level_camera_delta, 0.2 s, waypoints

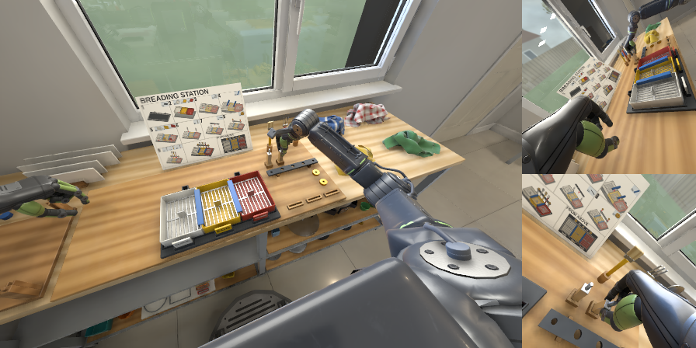R 86 488 560, 1 100 0, -34 0 94, 4, tips 15 33 124, 16 59 125, 6 44 73, -10 40 64, -21 39 58. L -474 392 235, 15 97 21, -55 26 -80, 9, tips 15 -30 125, 16 -64 125, 6 -43 74, -10 -40 66, -21 -39 60. Base. Camera 1371, 0 75 66, 100 0 0

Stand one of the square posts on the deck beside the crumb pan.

R500496500500500500496t502517494i503484494m500500497r500500497l501500497 L500500500500500500499i500500500m500500499r500500500l500500500 B500500500
